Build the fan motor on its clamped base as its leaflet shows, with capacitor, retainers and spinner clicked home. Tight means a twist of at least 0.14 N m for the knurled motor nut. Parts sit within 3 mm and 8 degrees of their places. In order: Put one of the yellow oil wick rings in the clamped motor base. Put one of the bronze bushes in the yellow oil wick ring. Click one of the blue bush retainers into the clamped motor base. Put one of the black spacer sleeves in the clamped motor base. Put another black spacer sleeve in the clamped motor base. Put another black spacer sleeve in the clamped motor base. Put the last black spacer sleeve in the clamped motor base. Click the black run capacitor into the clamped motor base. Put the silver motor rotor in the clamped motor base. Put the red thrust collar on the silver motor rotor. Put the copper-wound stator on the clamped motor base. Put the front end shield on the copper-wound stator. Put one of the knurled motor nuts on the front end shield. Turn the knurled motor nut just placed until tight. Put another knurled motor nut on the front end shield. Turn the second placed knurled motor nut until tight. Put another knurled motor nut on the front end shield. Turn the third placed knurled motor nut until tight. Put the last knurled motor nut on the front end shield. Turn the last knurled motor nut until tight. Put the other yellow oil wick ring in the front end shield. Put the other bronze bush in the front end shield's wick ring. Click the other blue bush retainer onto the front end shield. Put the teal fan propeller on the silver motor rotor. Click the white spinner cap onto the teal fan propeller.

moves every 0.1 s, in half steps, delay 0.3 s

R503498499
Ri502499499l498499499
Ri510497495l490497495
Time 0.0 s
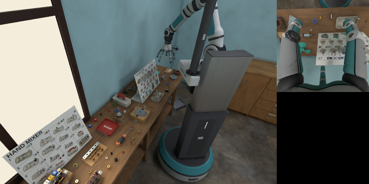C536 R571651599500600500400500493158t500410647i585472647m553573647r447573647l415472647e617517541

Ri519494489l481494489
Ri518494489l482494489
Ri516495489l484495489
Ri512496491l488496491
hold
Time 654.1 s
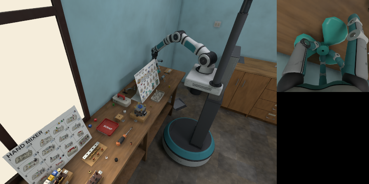C536 R552723678500600500416500446032t500476646i595469643m514520646r486520646l407470643e600600612

R501394498
R501378492500502500500
R497370478500504500500
R494374462
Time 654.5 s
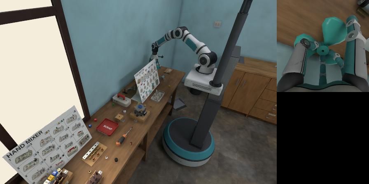C536 R552708678500600500416500446032t500476646i593470644m514520646r486520646l410470645e602591609

R489378445498502499500
R487384432498504499500
R486388425
R485392421498504499500
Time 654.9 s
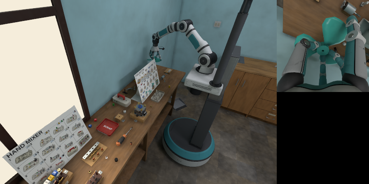C536 R551680673499600501415500447032t500476646i593470644m514520646r486520646l410470645e606574600

R482402411498504499500
R480416400498504499500
R475434388498504499500
R474452379500504500500
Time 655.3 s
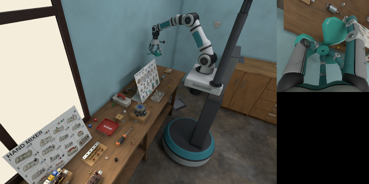C536 R547655656499600500413500450032t500476646i593470644m514520646r486520646l410470645e611559586

R474474373498504499500
R473488370498504499500
R471496369498504499500
R473498370498504499500
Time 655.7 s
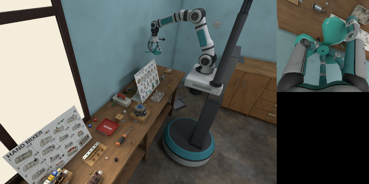C536 R541642630499600501412500453032t500476646i593470644m514520646r486520646l410470645e616549571

R473500370498504499500
R473500370497504501500
R475500371497504501500
R475498371
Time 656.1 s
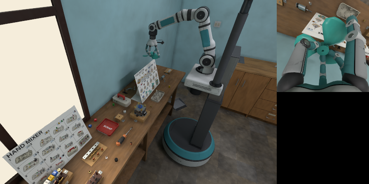C536 R534642601500600501410501456032t500476646i593470644m514520646r486520646l410470645e620544559

R473500370498504499500
R473498370
R473498370499504502500
R474500373499504502500
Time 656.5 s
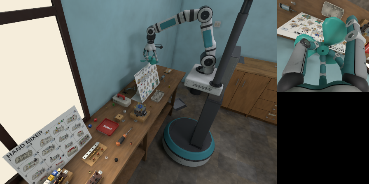C536 R528642572500600501409500458032t500476646i593470644m514520646r486520646l410470645e621543551

R474512373497504501500
R473526376497504501500
R477548384498504499500
R478568393
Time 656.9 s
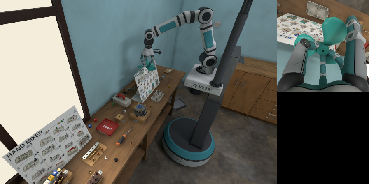C536 R521642543500600501408500461032t500476646i593470644m514520646r486520646l410470645e618544544

R480582400497502501500
R479586402497504501500
R481586402499504502500
R480586404499502502500
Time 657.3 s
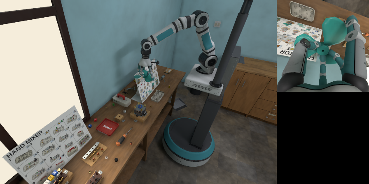C536 R515655518501600501407501463032t500476646i593470644m514520646r486520646l410470645e608548536

R481582409497502501500
R483576416497502501500
R487560434
R492542455499502502500
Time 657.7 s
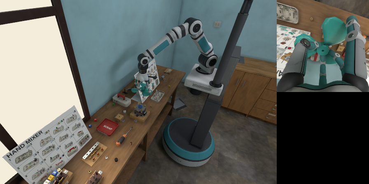C536 R511674496501600501406501466032t500476646i593470644m514520646r486520646l410470645e595558526

R497520478
R500504494
hold
hold
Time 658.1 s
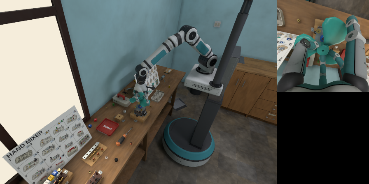C536 R507686483500600501405501467032t500476646i593470644m514520646r486520646l410470645e587568517

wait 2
R504498501
hold
R503496503
hold
R504498501
hold
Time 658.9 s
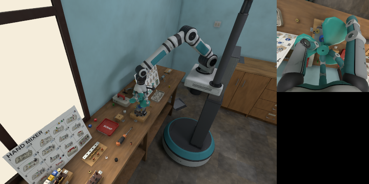C536 R507686482500600500406500467032t500476646i593470644m514520646r486520646l410470645e587569517

R504500499
R504500499
R503504499
R502506501
R502506501i501500499r504492497l501501500
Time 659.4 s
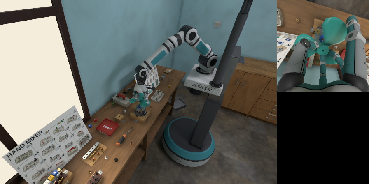C536 R508687483500600500406500467032t500476646i593470644m514520646r486520646l410470645e587569517

R504506501
R504506501
R504506501i498500501m494492496
hold
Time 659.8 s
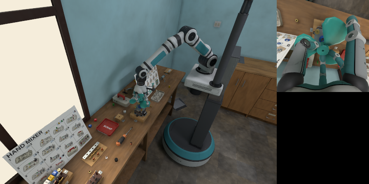C536 R508688482500600500406500467032t500476646i593470644m514520646r486520646l411471645e586570516

hold
R502498501
hold
hold
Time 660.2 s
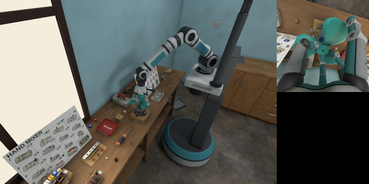C536 R508690483500600500406500467032t500476646i592470644m514520646r485519647l411471645e586570516

R504504501
R504514501
R502518501
R502516501m495492496r506493496
R502516501
R504516501t500508496m496494497r504494497
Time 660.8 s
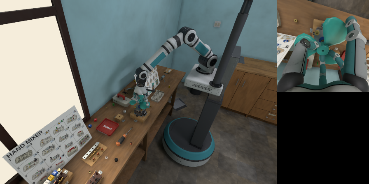C536 R508692483500600500406500467032t500476646i591470645m514520646r485519647l411471645e585571516

Rt500503499m498498499r501498499
Rt500499500m500501500r499500500
hold
Rt500499500m500501500r499501500
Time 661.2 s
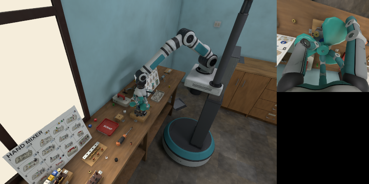C536 R508696483500600500406500467032t500476646i591470645m514520646r486520647l411471645e584573515

Rm501501500
Rt500497500i501500499m502503500r498503500l498499499
Rm502503500
hold
Rt500499500i510497494m501501500l490497494
Ri513496492l484495490
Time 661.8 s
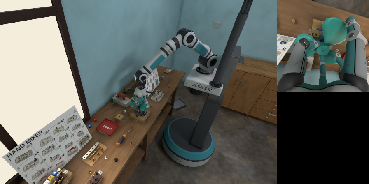C536 R508696483500600500406500467038t500474647i591470645m516522647r484522647l411471645e584573515

Rt500499500i513496492
Ri511496491l490497494
Ri508497493l493498495
Rl494498495
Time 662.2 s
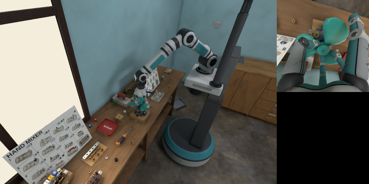C536 R508696483500600500406500467042t500471647i599468640m517524647r482523647l402468640e584573515

R502496501i505499495
R502482501
R504466501t500502500m499498500r502498500l496499496
R504450506500502500500t500502499r501499499
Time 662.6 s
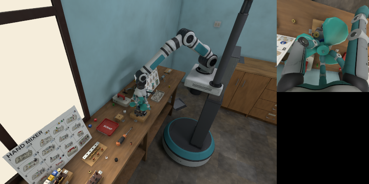C536 R508696483500600500406500467043t500470647i608465634m517524647r482524647l391465633e584573515

R504440512500504500500t500506498i503498497m497496498r503496498l498499498
R504426531500508500500t500502500i505498496m499498500r501499500l497499497
R508414551500514500500t500503499m498498499r502498499
R511412578498518499500t500499501m500500501r500501501
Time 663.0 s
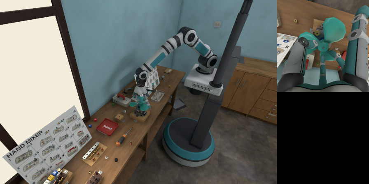C536 R508690483500600500405500468040t500472647i608465634m517523647r483523647l390465632e586570516

R513416598499518497500r500500501
R512422608501520498500
R512428612501522498500
R515438617501524498500
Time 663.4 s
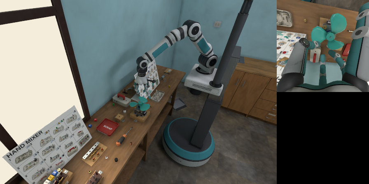C536 R509672494500600500403500477035t500475646i612464630m515521646r485521646l391465633e594560524

R515450622501526498500
R515464628501526498500
R516476632501526498500
R516488632501528498500
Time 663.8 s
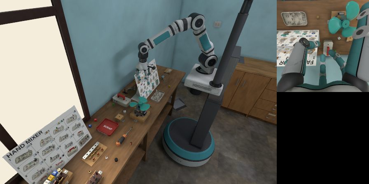C536 R512657519501600499400501494036t500474647i613463629m515521647r485521647l391465633e603551535

R516496630503528499500
R516498632503528497500
R516498632501528498500
R516498632501526498500
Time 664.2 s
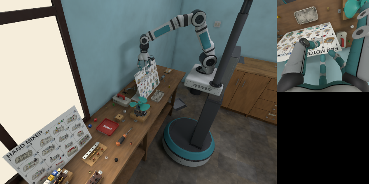C536 R515651548502600498401502515036t500474647i613463629m515521647r485521647l391465633e608548545

R516498632503526499500
R516498632503528499500
R516500632503528499500
R516510630501528498500
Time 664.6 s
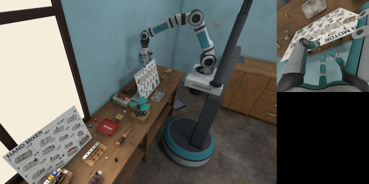C536 R518651577503600497406504535036t500474647i613463629m515521647r485521647l391465633e607549554

R516524626501528498500
R513552615503528497500
R510578599503530497500
R509602573503528499500
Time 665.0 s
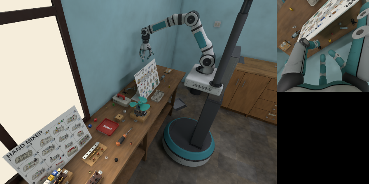C536 R521652607504600497416505555036t500474647i613463629m515521647r485521647l391465633e604554566

R506618549502526501500
R506626532502522501500
R504628525503520499500
R502624513503518499500
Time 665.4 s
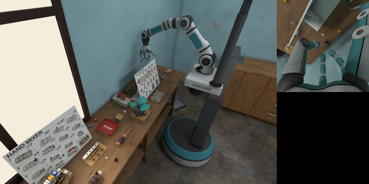C536 R523669629506600496431506572036t500474647i613463629m515521647r485521647l391465633e597564579

R501614504502514501500
R502590501502510501500
R503562499502508501500
R501530498
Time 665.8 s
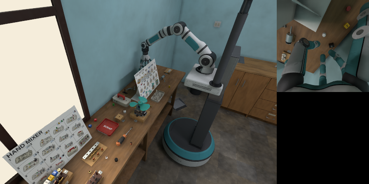C536 R524697635506600496444507582036t500474647i613463629m515521647r485521647l391465633e589578587

R501508498
hold
hold
R503518499
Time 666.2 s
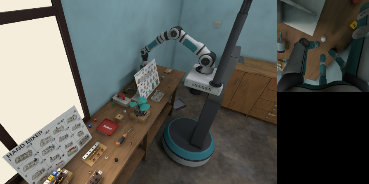C536 R524712635506600496449506586036t500474647i613463629m515521647r485521647l391465633e585586590

R503538497
R503550497
R503550497
R505544498
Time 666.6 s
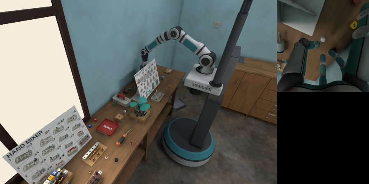C536 R524714635506600497449506586036t500474647i613463629m515521647r485521647l391465633e585588590

R504536499
R504528499
R503522499
R503516499
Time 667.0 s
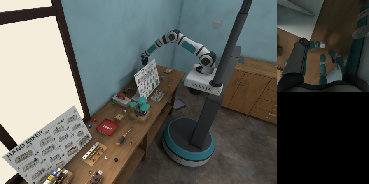C536 R524725635506600497449506586036t500474647i613463629m515521647r485521647l391465633e582594592

R503512499
R502506501
hold
hold
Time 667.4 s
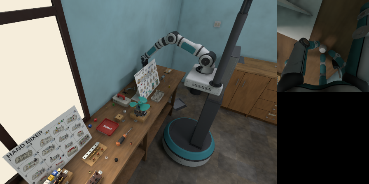C536 R525731634506600497449506586036t500474647i613463629m515521647r485521647l391465633e581598593

Rt500502500m499498500r501498500
Rt500505500m497495500r503495500
Rt500505500r503495500
Rt500505500m497495500r504495500
Rt500505500m497495500r504495500
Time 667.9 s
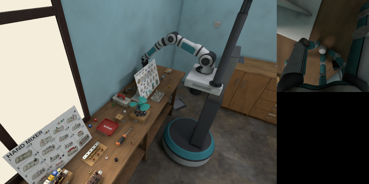C536 R525732635506600497449506586034t500475647i613463629m515520647r485520647l391465633e581599593

Rt500505500m496495500r504495500
Rt500501500m496495500r501499499
Rt500503498m498498498r503497497
Rt500506496i496501504m497496496r504494496l499499499
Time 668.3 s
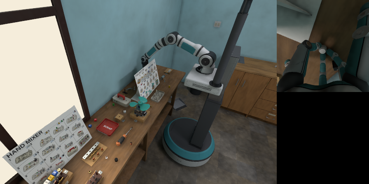C536 R525732635506600497449506586022t500481647i613463629m511515647r489515648l391465633e581599593

Ri494502505m498497497l502500502
Rt500505498i494502505m498498498r503496498l503501502
Ri495502504l503501502
Ri494502504r502496498l503501502
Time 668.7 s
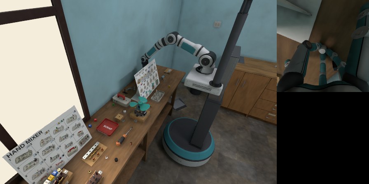C536 R525732634506600497449506586020t500481647i611464631m510514647r490514647l391464633e581599593

Ri494502504m498497499l505502504
Ri494502504r502495498l506502504
R503496499m498497498
R503490499t500505497l503501502
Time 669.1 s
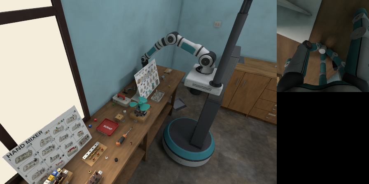C536 R525732634506600497449506586020t500481647i603466637m511514647r490515647l395466635e581599593

R502482501i498501501l502501502
R502474501t500506497i498501501l502501502
R502470501l503501501
R503462499i499500501l501500500
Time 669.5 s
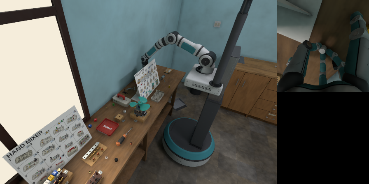C536 R525730634506600497449506586020t500481647i599468639m511514646r489514647l400468639e581598593

R502452501i499500501m498496498r503495497l501500500
R502436501i498500501l501500501
R502420501r503494497
R503398499i498501501m497496498l502501501
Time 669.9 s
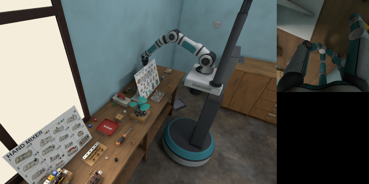C536 R525723634506600497449506586020t500482646i597469641m511514646r489514647l403469641e583593592

R504380499
R502370501i499501501l502501501
R502370501
R503376499
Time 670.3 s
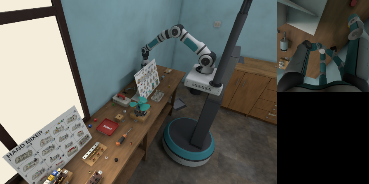C536 R525703634506600497448505586020t500481646i595469642m511514646r489514647l405469642e587582588

R503386497
R500396487500500500500
R498406474
R499420455
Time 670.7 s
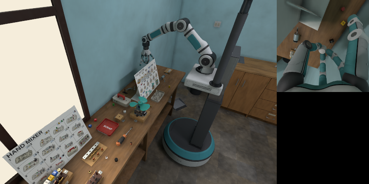C536 R525676634506600497448505586020t500481647i595470642m510514646r489514647l406470643e595569583

R496432437
R493450422499500502500
R493468409
R490484393
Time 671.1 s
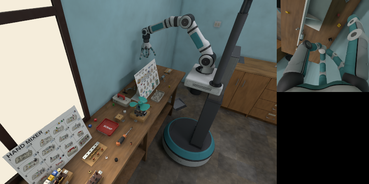C536 R524656627505600497448505586020t500481647i594470643m510514646r489514647l406470643e600560576

R489494380
R489498373
R489498371
R489498371
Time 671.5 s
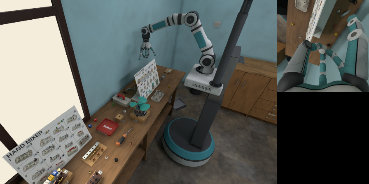C536 R521650604505600498448504586020t500481647i594470643m510514646r489514647l406470643e605553566

R489498371499500502500
R489498371
R489498371
R489498371
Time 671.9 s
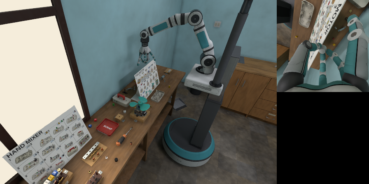C536 R518650575505600498448504586020t500481647i594470643m510514646r489514647l406470643e607549555

R489498371
R489498371
R489498371499500502500
R487500371
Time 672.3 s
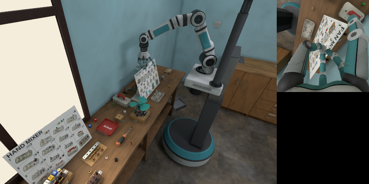C536 R515650546504600498448504586020t500481647i594470643m510514646r489514647l406470643e607549545

R489506373
R490530382
R490558393
R492586413
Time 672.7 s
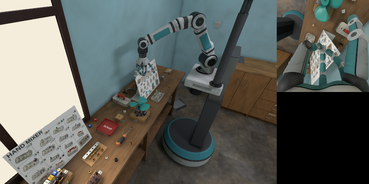C536 R511651517503600499448503586020t500481647i594470643m510514646r489514647l406470643e604551536

R494604430
R497606442
R497598448
R497576459
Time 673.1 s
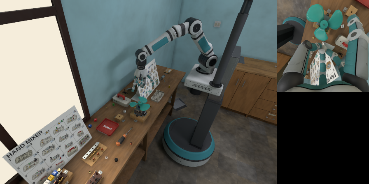C536 R509666494504600499448503586020t500481647i594470643m510514646r489514647l406470643e595558526

R498554474
R502526488
R503506499499500502500
Rt500507497i499500501m498496499
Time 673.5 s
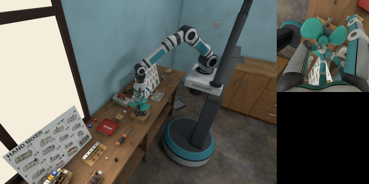C536 R507686484504600499448503586020t500481647i594470643m510514646r489514647l406470643e586569518

hold
hold
R504500501
R504502501
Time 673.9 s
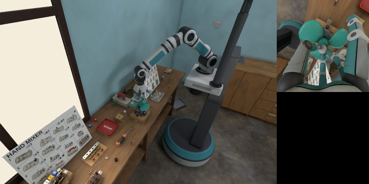C536 R507688483503600498448503586020t500482647i594470643m511514647r489514647l406470643e585570517

R504504501
R502504501
R502504501
R502506501
